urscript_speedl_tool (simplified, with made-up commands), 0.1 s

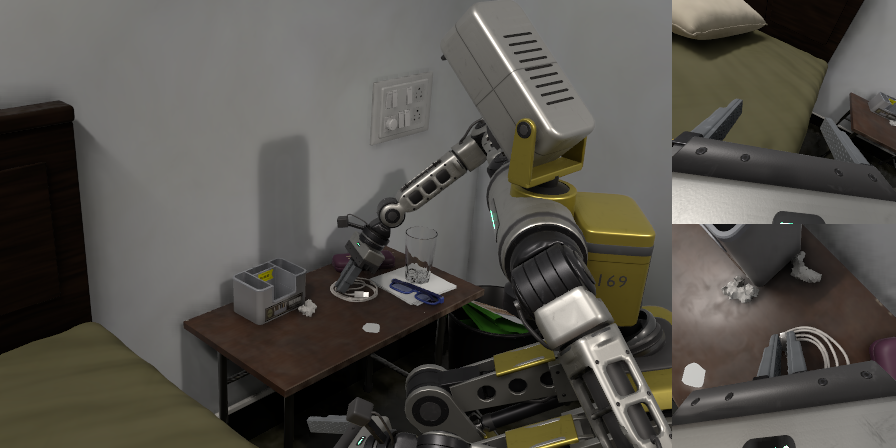R 46 867 1656, -51 85 -15, -28 0 96, 10. L -27 689 841, -84 32 44, 45 -6 89, 110. Camera 894, 1 39 92, 100 -4 0

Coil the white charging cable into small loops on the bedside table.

right: speedl(in_tool([0.000, 0.000, 0.000, 0.00, 0.00, 0.00]), a=5)
right: rq_move(204)
left: speedl(in_tool([0.000, 0.000, 0.000, 0.00, 0.00, 0.00]), a=5)
left: rq_move(0)
